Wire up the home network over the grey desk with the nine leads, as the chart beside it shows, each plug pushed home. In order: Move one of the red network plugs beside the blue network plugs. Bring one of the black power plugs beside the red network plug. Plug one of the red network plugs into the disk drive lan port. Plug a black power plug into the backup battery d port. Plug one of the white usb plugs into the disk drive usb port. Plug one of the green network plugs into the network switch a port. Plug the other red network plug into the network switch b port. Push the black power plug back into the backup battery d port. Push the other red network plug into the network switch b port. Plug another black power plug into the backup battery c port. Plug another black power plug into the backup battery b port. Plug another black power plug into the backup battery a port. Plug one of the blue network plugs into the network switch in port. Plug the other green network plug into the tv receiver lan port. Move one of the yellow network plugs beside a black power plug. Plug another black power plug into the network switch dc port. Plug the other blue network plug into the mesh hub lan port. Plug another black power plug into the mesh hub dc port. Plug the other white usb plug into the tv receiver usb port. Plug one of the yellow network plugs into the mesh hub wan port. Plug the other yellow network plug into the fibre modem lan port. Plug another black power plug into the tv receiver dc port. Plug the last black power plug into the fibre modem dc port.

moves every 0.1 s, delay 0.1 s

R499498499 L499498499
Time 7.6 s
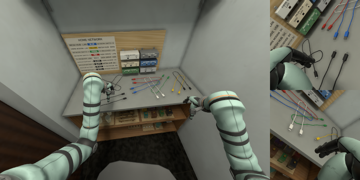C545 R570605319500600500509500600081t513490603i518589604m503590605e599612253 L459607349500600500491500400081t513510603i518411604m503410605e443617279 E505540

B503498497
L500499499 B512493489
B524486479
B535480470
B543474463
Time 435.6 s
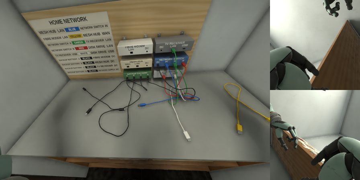C545 R530460312441515580450416478016t513520604i512560605m506536563e596536267 L485449331551488585432554549015t513480604i513441605m505464562e397517289 E517527

R504474484516502512500
R503474484517502511500
R503475486516502509500
R502478488515502508500
R502482490512502506500
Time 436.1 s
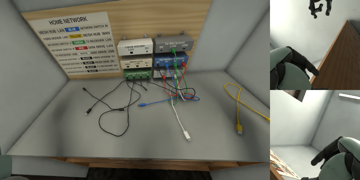C545 R533445304445478580466418454016t513520604i512560605m506536563e590539271 L485449331551488585432554549015t513480604i513441605m505464562e397516289 E517527

R502487492508502504500
R501493495505501502500
R500497497
hold
hold
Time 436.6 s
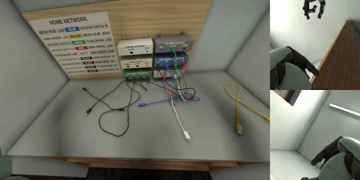C545 R533439302449464578470423444016t513520604i512560605m506536563e587539272 L485449331551488585432554549015t513480604i513441605m505464562e397517289 E517527

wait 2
R499499497
hold
R500499497
R500499497
hold
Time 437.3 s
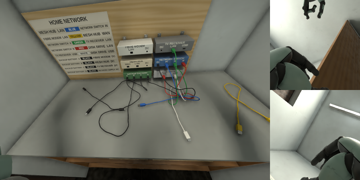C545 R533439301449464578470423444016t513520604i512560605m506536563e587539272 L485449331551488585432554549015t513480604i513441605m505464562e397517289 E517527

hold
B495492500
B488480499
B481468499
B475460499
B473457499
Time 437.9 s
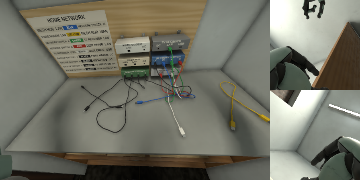C545 R533439301449464578470423444016t513520604i512560605m506536563e589539270 L485449330551488585432555549015t513480604i513441605m505464562e399516287 E517527

B475459499
B479466499
B486477499
B494490499
hold
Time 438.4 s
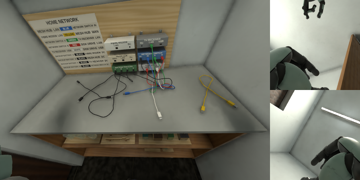C544 R533439301449463578471423444016t513520604i512560605m506536563e585540274 L485449331551488585432554549015t513480604i513441605m505464562e396517291 E517527

hold
hold
hold
hold
hold
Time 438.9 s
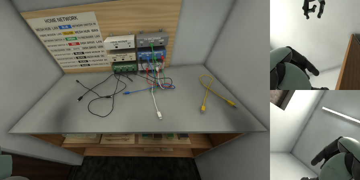C545 R533439301449464578470423444016t513520604i512560605m506536563e587539272 L485449331551488585432554549015t513480604i513441605m505464562e397516289 E517527

hold
hold
hold
hold
L502498497500501500500
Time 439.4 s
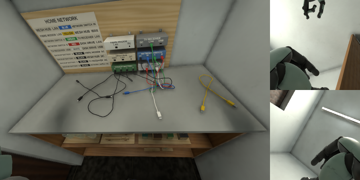C545 R533439301449464578470423444016t513520604i512560605m506536563e587539272 L485449331551488585432554549015t513480604i513441605m505464562e397516289 E517527

L505497496500503499500
L509496494501505497500e505498503
L513495492501507496500e505498503
L516493489501510494500e508499506
L518491488501512492500e511497507
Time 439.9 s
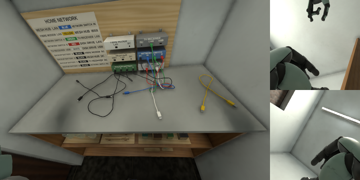C545 R533439301449464578470423444016t513520604i512560605m506536563e587539272 L488448329557485581438556554015t513480604i513441605m505464562e398516290 E517527

L519489488500512490500e513497508
L519487490499512487500e516497508
L517485494497511484500e517495509
L515484500494508481500e518495509
L512486506492505479500
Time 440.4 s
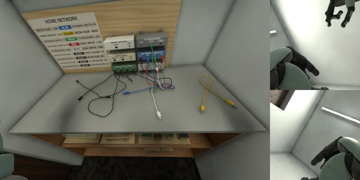C545 R533439301449464578470423444016t513520604i512560605m506536563e586539272 L498442325569472567465569564015t513480604i513441605m505464562e405513293 E517527

L510489516489501479500
L509494526485496479500
L507503535481490481500e522491505
L506514541478484484500e523489503
L504525544475478489500e525489503
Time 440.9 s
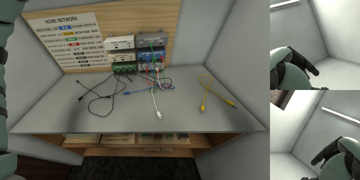C545 R533439301449464578470423444016t513520604i512560605m506536563e586539272 L503438337554466577495590543015t512480604i513441605m505464562e415508296 E517527

L502537544472473495500e525490502
L498548540471469501500e526489501
L494556532470467507500e526488499
L490560522470465513500e526488497
L486559510470465519500e527489497
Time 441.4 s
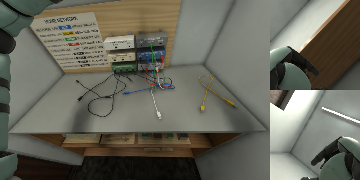C545 R533439301449463578470423444016t513520604i512560605m506536563e586539272 L501462362504510599492599491015t513480604i513441605m505464562e427502296 E517527

L482554499470467524500e526489496
L480549492470470526500e525489494
L481548489470475524500e523492495
L484549490470481518500e520495497
L487552492470486509500e516497498
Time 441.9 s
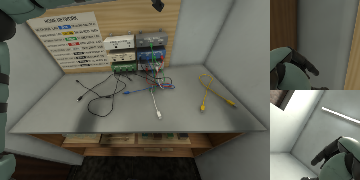C545 R533438301449463578470423444016t513520604i512560605m506536563e586539272 L489494361439544566475569432015t513480604i513441605m505464562e438496293 E517527

L488553491471488502500e513499500
L488550489473489498500e511501501
L489544487477490496500e509502502
L491537486480490496500e508503502
L492528487483491497500e507502502
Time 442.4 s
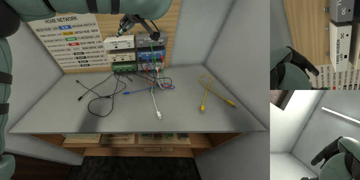C545 R533439301449464578470423444016t513520604i512560605m506536563e586539272 L481524355425562523490524404015t513480604i513441605m505464562e443495292 E517527

L493522488486492497500
L495516489490494498500
L496510492493496498500
L498504496
L499500498499499500500
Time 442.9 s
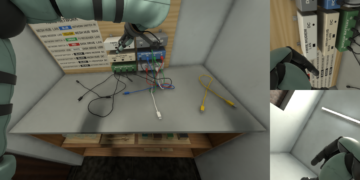C544 R533439301449463578470423444016t513520604i512560605m506536563e586539272 L478536349427568498504501400015t513480604i513441605m505464562e445495292 E517527

hold
hold
hold
hold
L498499499
hold
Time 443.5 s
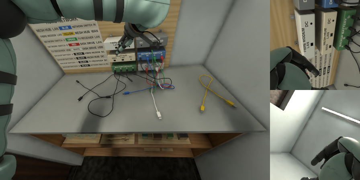C544 R533439301449464578470423444016t513520604i512560605m506536563e586539272 L478537349427568497505500400015t513480604i513441605m505464562e445495292 E517527

L499498499
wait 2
L499500499
L499509499
L500519498
L500529498
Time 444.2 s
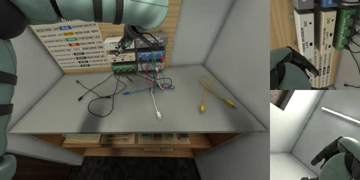C544 R533439301449463578470423444016t513520604i512560605m506536563e586539273 L478539349427568497505500400015t513480604i513441605m505464562e445496293 E517527

L499536499
L499540499
L500540499500500499500
L500540499
L500540498
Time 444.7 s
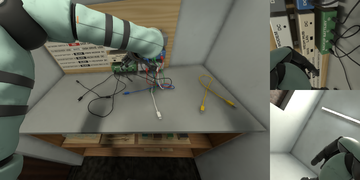C545 R533439301449464578470423444016t513520604i512560605m506536563e586539272 L478559349427568497505500400015t513480604i513441605m505464562e446502298 E517527

L500540498
L499540499
L500539499
L500537499e505528513
L499529498e504524510
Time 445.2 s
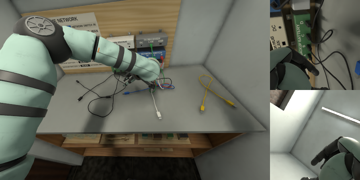C545 R533439301449464578470423444016t513520604i512560605m506536563e586539272 L478583349427568497505500400015t513480604i513441605m505464562e451513304 E517527

L499520499
L500509499
hold
L499498498
hold
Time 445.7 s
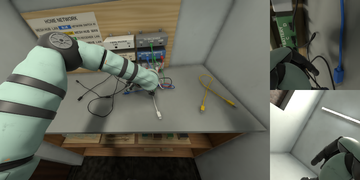C545 R533439301449464578470423444016t513520604i512560605m506536563e586539272 L478592348427568497505500400015t513480604i513441605m505464562e452519306 E517527

L500499500
L501504500499498500500
L501510500499496500500
L500514500500495500500
L500514500
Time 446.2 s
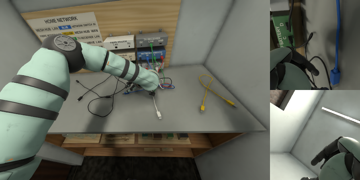C545 R533439301449464578470423444016t513520604i512560605m506536563e586539272 L478595349427568494508499400015t513480604i513441605m505464562e454521307 E517527

L500511499500498500500
L500508499
L500504499
hold
hold
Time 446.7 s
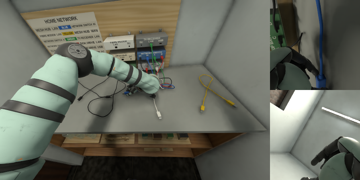C545 R533439301449464578470423444016t513520604i512560605m506536563e586539272 L479601349427568491512499401015t513480604i513441605m505464562e456526308 E517527

hold
L499498499501501499500t500496500i500504500
L499497499
Lt500496500
Lt500496500i500504500
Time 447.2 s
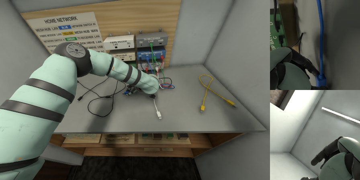C545 R533439301449464578470423444016t513520604i512560605m506536563e586539272 L478601349428569492511500401011t513477604i513444605m505464562e456525308 E517527

L500499499
Lt500497500i500504500
Lt500497500i500504500
L500496498t500496500i501504500
L500488498i501504500
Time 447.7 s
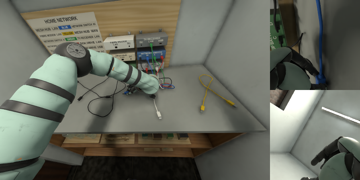C545 R533439301449464578470423444016t513520604i512560605m506536563e586539272 L479601349428569492511500401004t513473604i513449605m505464563e456525308 E517527

L499479499t500500499i500501500
L498475501498504498500t500496498i500505498m500500499
L498475504495507496500t501492497i501508497m500500497
L498480506492510495500t501490497i502509496
L497485507490512494500m500500497
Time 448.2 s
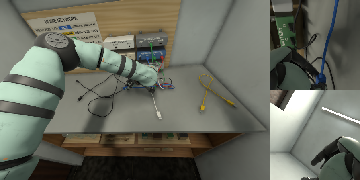C545 R533439301449463578470423444016t513520604i512560605m506536563e586539272 L478590350430571494503494400002t513472604i513451605m505464561e450519307 E517527

L497488507489513494500i501508497m500500497
L497488507488513496500
L497488507487513497500m500500497
L498488507487514498500
L498488507487514499500
